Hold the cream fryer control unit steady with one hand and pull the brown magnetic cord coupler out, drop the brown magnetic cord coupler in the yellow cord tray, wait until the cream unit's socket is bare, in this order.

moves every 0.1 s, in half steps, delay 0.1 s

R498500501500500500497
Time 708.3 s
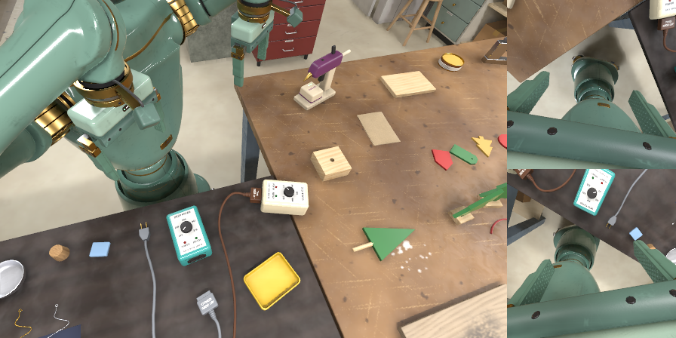C556 R456599325499600500454499411110e408573280 L505604394500600500455500411110e521569462

R507506503499498498500 L505506492500498500500
R518518505498496494490 L512518478498496501500
R537540510496492486500 L528536454496490500500
R557562516495486477492 L544554431494484502500
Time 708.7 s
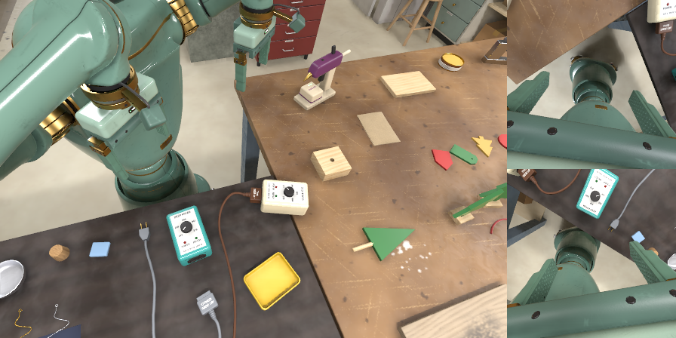C556 R459602326502600499456500410100e409573280 L507607391499600499457499410110e521570461

R572576520494482473500 L553566416494482502500
R579580523493480471492 L557572411494480502500
R580582525492480469500 L556572410493480500500
R580582525492480469492 L556574410491480501500
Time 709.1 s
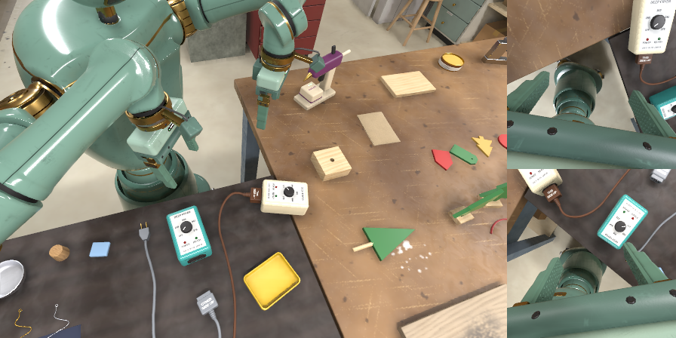C556 R472616329519598496467502406084e418582278 L517619375498600496468496405110e525578449

R580582525494480468500 L558572408491480501500
R580584525493480467493 L561574409492480498500
R577580524492480469500 L557572411492480498500
R573576525492480469497 L555570412492482498500
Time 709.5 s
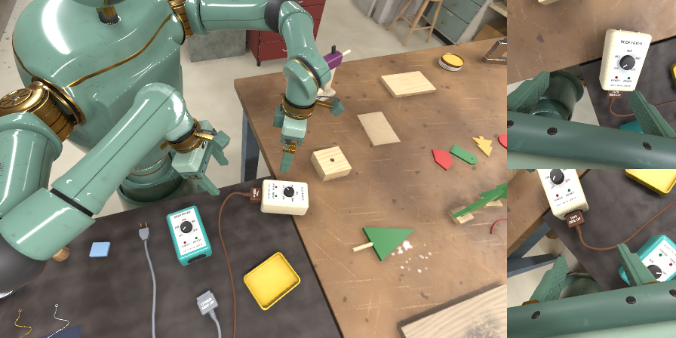C556 R489634335540591495481502402069e426593278 L529635356498600492482491402110e524589433

R561562521494484475500 L548558427493484500500
R540544515495488482500 L534542445494488499500
R523522509497492488500 L519522471494494499500
L507508488496498498500
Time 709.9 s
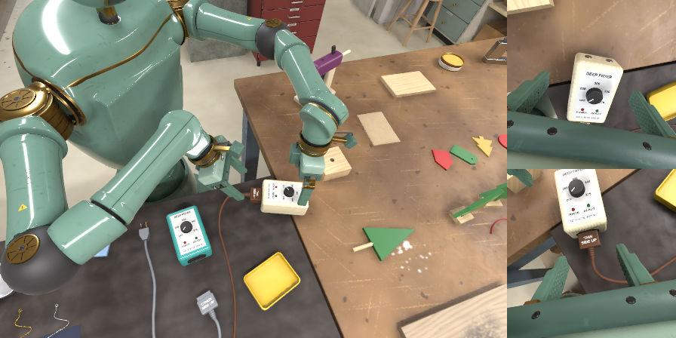C556 R502648339556583497494500400066e432602280 L539648340498599487494487401110e519597417

R501500502
hold
hold
hold
hold
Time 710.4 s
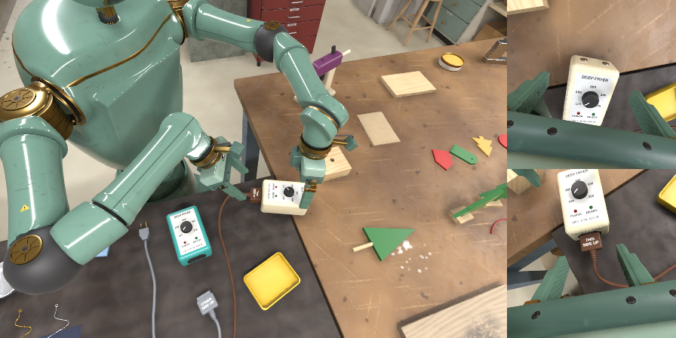C556 R503649339557582497495500400066e433603280 L540648339499599486495486401110e518598416

L498496501
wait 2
R500500500 L500500500
R503508501 L500506500500498500500
R506520501500502500500 L499516498
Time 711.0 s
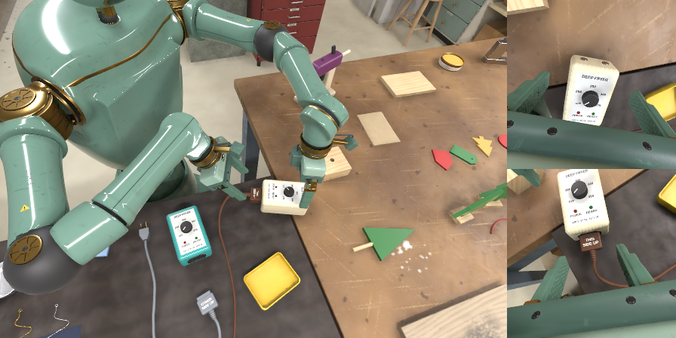C556 R503649339557582497495500400066e433603280 L540648339499599486495486401110e518598416

R513536501 L498532494
R519548500e510538505 L497542492
R523548499 L497544492
R524540501 L500538496
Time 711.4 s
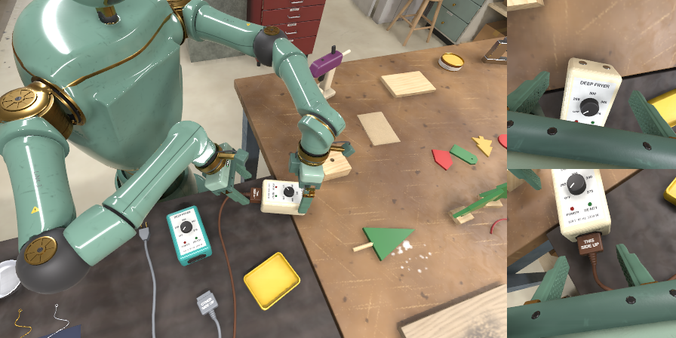C556 R505656339557582497494500400066e434608281 L540654338499599486495486401110e518602415

R520528501502500499500 L499528498
R513520499 L499518498
R506510498 L497510499
hold
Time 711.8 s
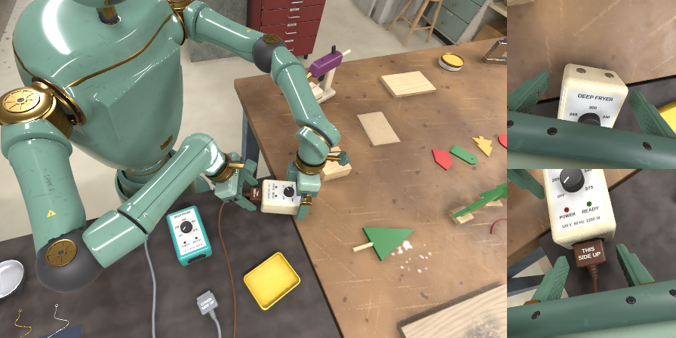C556 R510663339557582497494500400066e436613282 L540661337499599486495486401110e517606414

hold
R498498501500500500460 L500498500500498500460
R498498501500500500460 L500498500500498500460
R498498501500500500460 L498498501500500500460
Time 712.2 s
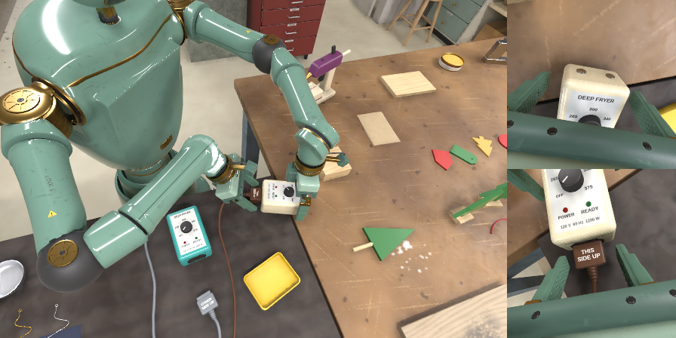C556 R510664339557582497494500400051e436613282 L540662337500599486496486401107e517606414

R500498500500500500490 L498498501500500500460
R500498500500500500490 L498498501500500500490
R500498500500502500490 L498498501500502500490
L498498501500502500490
hold
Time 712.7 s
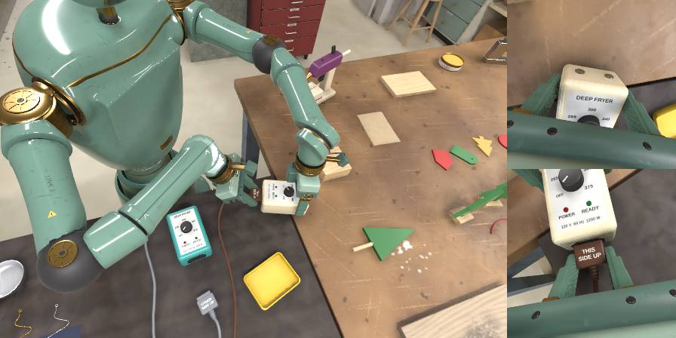C556 R510664339557582497495501400037e436613282 L540662337500599486496486401080e517606414

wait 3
R491498501
R482498502
R475498502
R474492500
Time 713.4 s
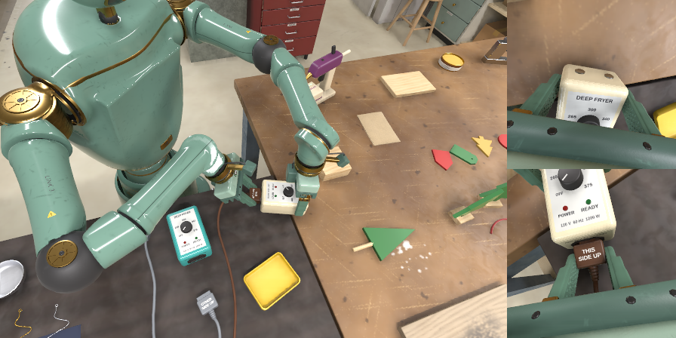C556 R509664340557582497494501400037e436613282 L539662337499599486496486401080e517606414

R479476501
R489462502
R497460502
R498466501
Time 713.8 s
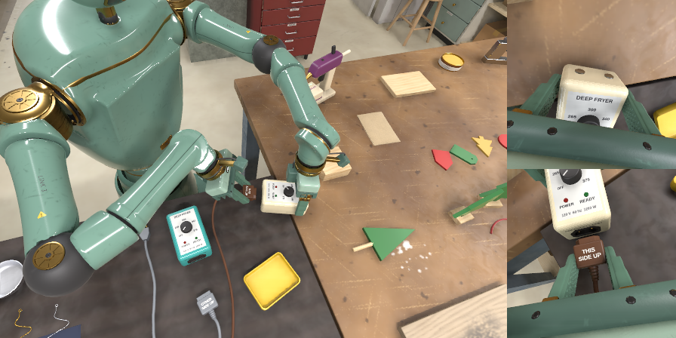C556 R505659339557582497494501400037e434610281 L540662337499599486496486401080e517606414

R498480501
hold
hold
hold
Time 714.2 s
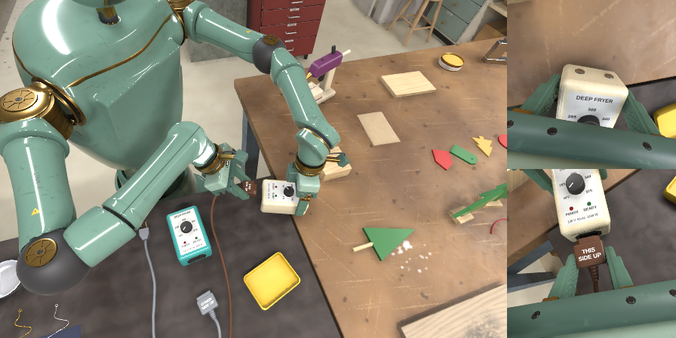C556 R505655339557582497494501400037e434608281 L540662337499599486496486401080e517606414

L498498501500500500530
hold
hold
hold
L500500500
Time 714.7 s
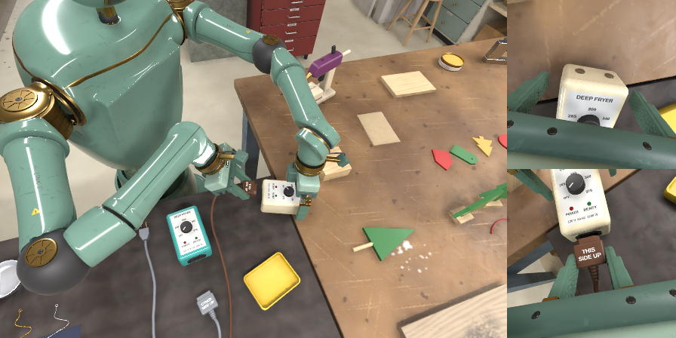C556 R505655340557582497494501400037e434608281 L539661337499599486496486401110e517606414

hold
R498494501500502500500 L498494501
R499482498500506500500 L499482503
R501464497500514500500 L500464507
R500444496498524501500 L499448510e505478511
R501432490498532501500 L507440522
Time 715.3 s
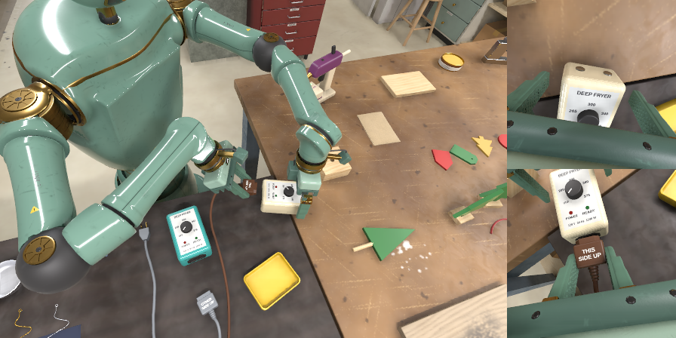C556 R505652339557582495491501400037e435605281 L540659337499599486496486401110e518604415

R504432483500536500500 L515438535
R507446477500538500500 L525442553
R509464470498538501500 L531446568
R512480464498538501500 L536450574
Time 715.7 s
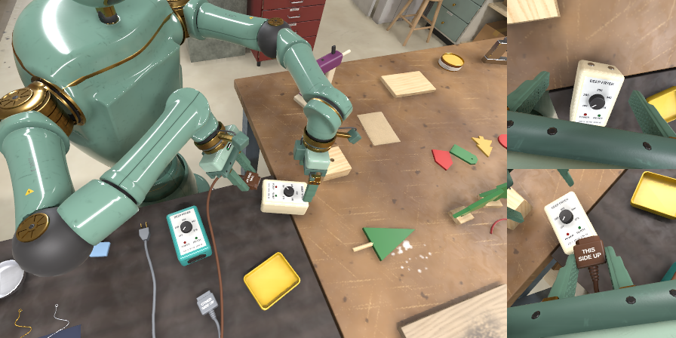C556 R506638335553582480464500407037e439594285 L543645345500599486496486401110e521597422

R514490458500538500500 L534454568
R513494454500538500500e506478510 L525464553
R513496454499538498500e509474513 L515476535
R512496456499538498500e507468515 L508486521
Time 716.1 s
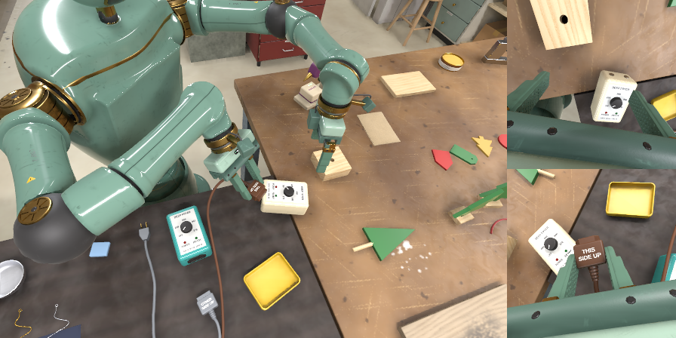C556 R509636326545582465439500421037e441589287 L550636359499599486496486401110e525591434

R514496455500538500500e510476515
R511494455500538500500e512484516
R510498456500536500500e512484516
R512498456500536500500e512476519
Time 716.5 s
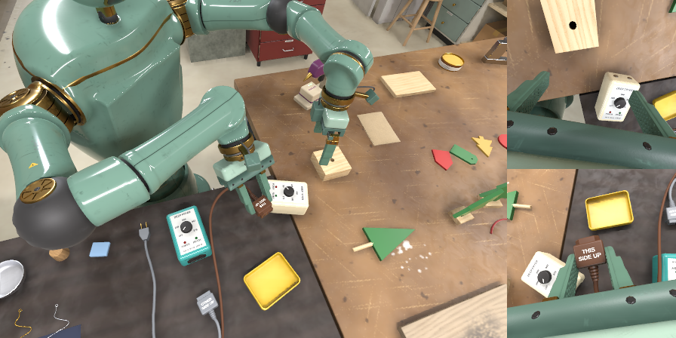C556 R512635318535582455421500438037e443585290 L551634361499599486496486401110e526590436

R514502458500538500500e517488520
R512500459500538500500
R509504459500538500500
R511504457500538500500
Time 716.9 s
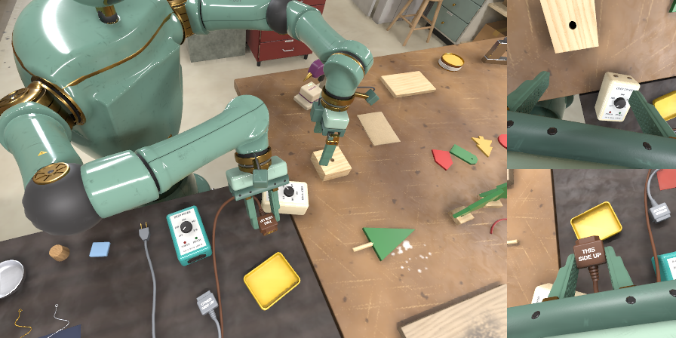C556 R515635307519582446406500466037e446582294 L551634361499599486496486401110e525590436

R512506459500536500500
R512504459499536498500
R510504460497538499500
R511506462500538500500
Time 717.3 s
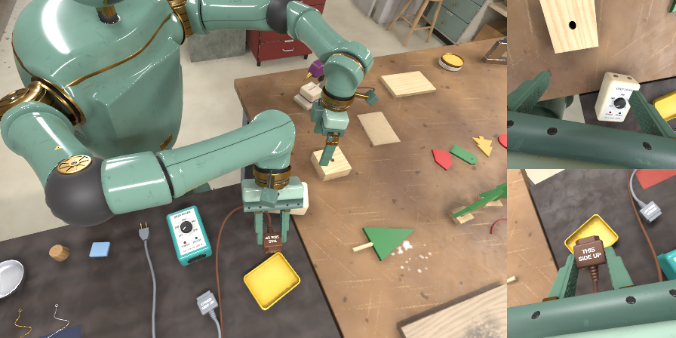C556 R517637298504582443400500493037e451583298 L551634361499599486496486401110e526590436

R513506461500536500500
R511512462500534500500
R509524466500532500500
R505542475499524498500
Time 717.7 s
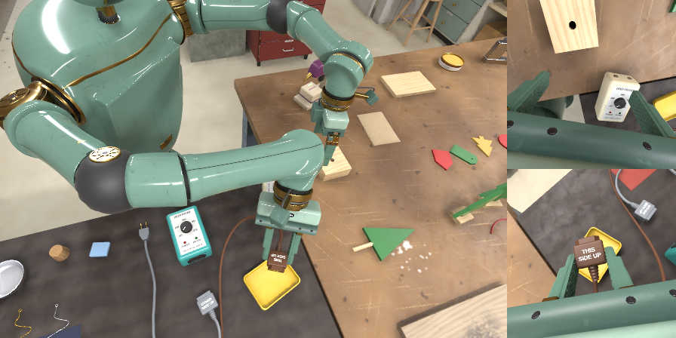C556 R520639289487582445402499521037e457586304 L551634361499599486496486401110e526590436

R504558488497512499500
R501568497
R500572500500500500500
R498568501
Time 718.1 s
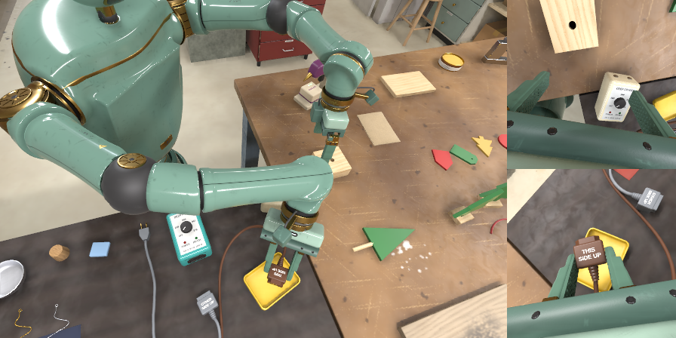C556 R521650286481582446405499532037e461594306 L551634361499599486496486401110e526590436

R498560501
R498548501
R500536500
R500520500
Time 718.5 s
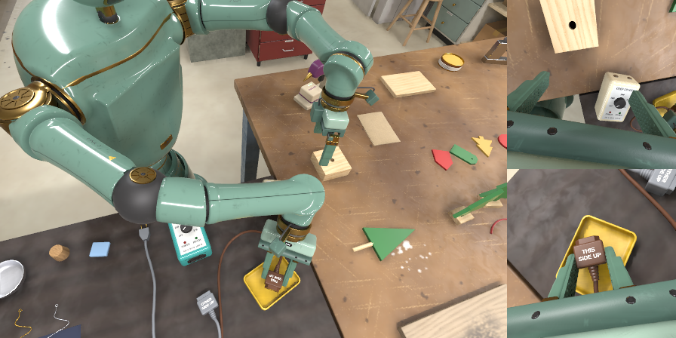C556 R521663286481582446405499532037e462602306 L551634361499599486496486401110e526590436

hold
R498500501
hold
hold
hold
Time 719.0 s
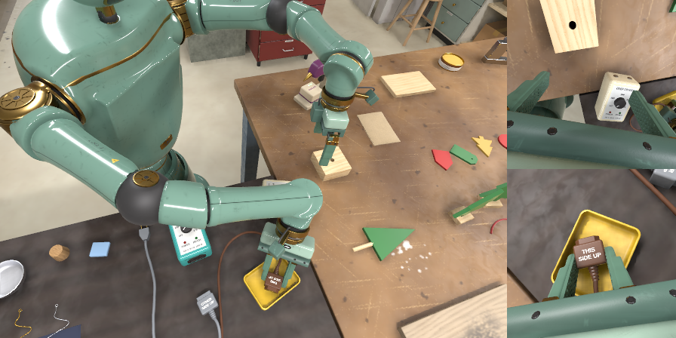C556 R521666286481582446405499532037e462604306 L551634361499599486496486401110e526590436

hold
R497496499
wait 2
R498498501
hold
R498498501500500500515
hold
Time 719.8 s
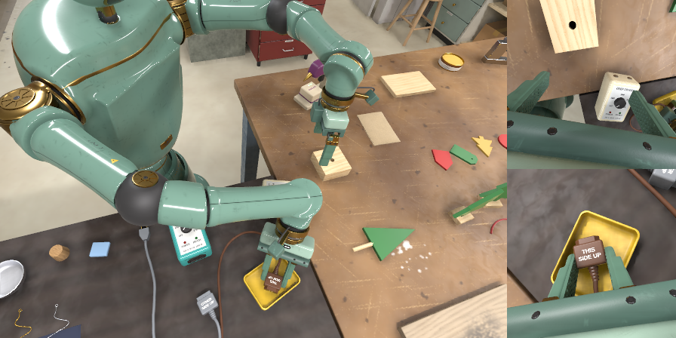C556 R521666286481582446405499532037e462604306 L551634361499599486496486401110e526590436

hold
hold
R500496500
R500486504
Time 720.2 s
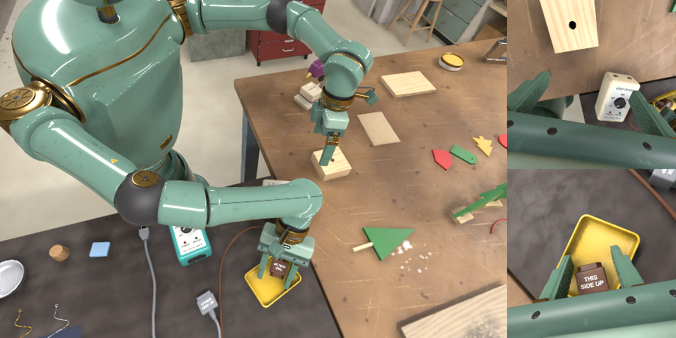C556 R521666286481582446405499532052e462604306 L551634361499599486496486401110e525590436

R500474507500500500506
R502456511
R503440512500500500526
R504428517
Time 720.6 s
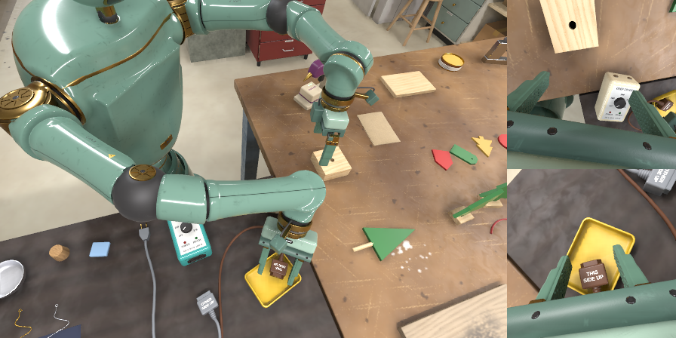C556 R522659287481582446405499532073e462600306 L551634361499599486496486401110e526590436

R505424518500500500507
R502438515
R501460509
R499482503
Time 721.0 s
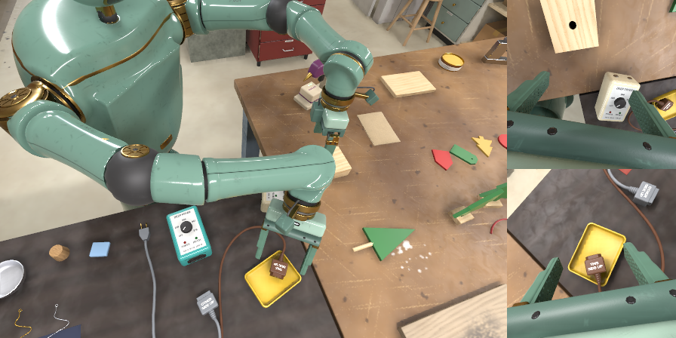C556 R523646290481582446405500532085e462591309 L551634361499599486496486401110e526590436

hold
hold
R498498501
hold
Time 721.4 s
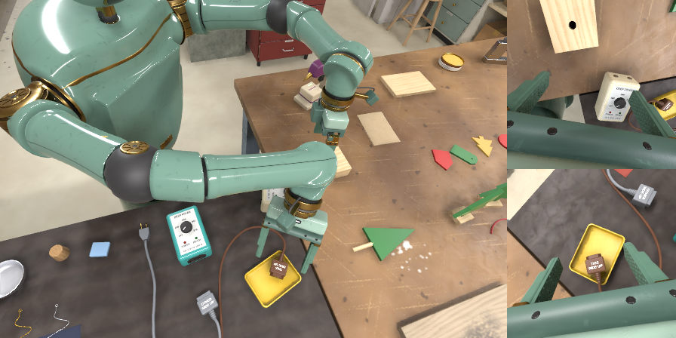C556 R523644291481582446405499532085e462590309 L551634361499599486496486401110e526590436

hold
hold
hold
hold
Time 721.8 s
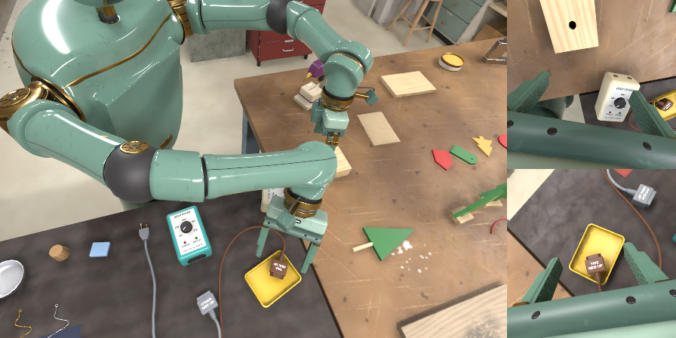C556 R523644291481582446405499532085e462590309 L551634361499599486496486401110e526590436

hold
hold
hold
hold
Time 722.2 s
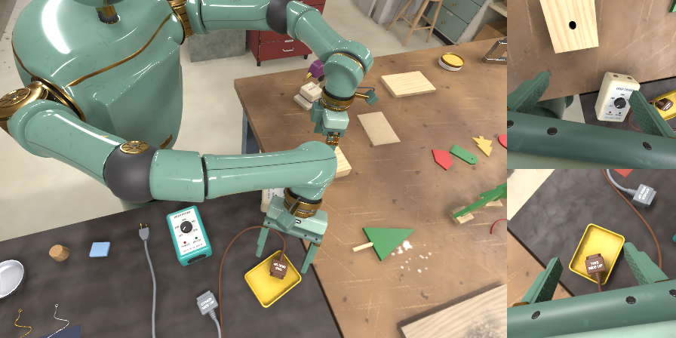C556 R523644291481582446405499532085e462590309 L551634361499599486496486401110e526590436

hold
hold
hold
hold
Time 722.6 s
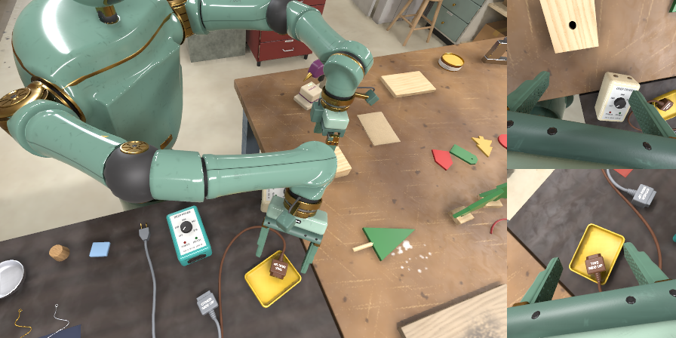C556 R523644291481582446405499532085e462590309 L551634361499599486496486401110e526590436

hold
hold
hold
hold
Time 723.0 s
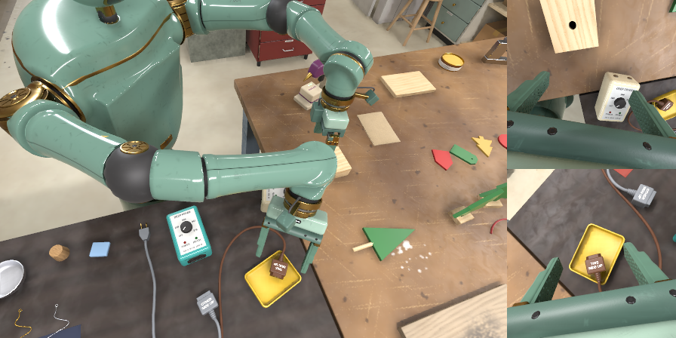C556 R523644291481582446405499532085e462590309 L551634361499599486496486401110e526590436

done
